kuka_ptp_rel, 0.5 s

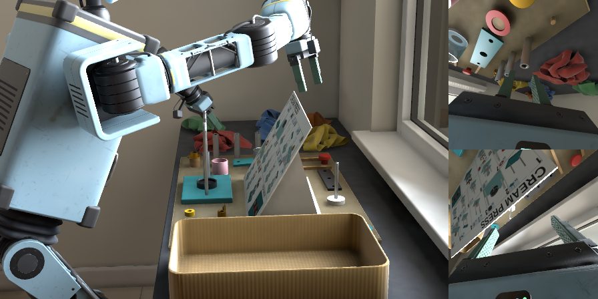R joints 126 7 -87 49 81 -102 98, 659 -127 318, 13 -22 -97, 86 52 0, 110. L joints 122 53 -117 108 -130 52 -106, 594 288 127, 58 0 -81, 0 100 0, 34. Torso joints 418. Base. Camera -455 -1525 654, 49 82 -28, 85 -52 -3

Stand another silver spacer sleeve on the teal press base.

R: PTP_REL {A1 0.00, A2 -0.03, A3 0.00, A4 -0.05, A5 -0.01, A6 0.00, A7 -0.02}
L: PTP_REL {A1 -2.70, A2 -0.57, A3 0.15, A4 -0.76, A5 -3.56, A6 -1.01, A7 2.82}
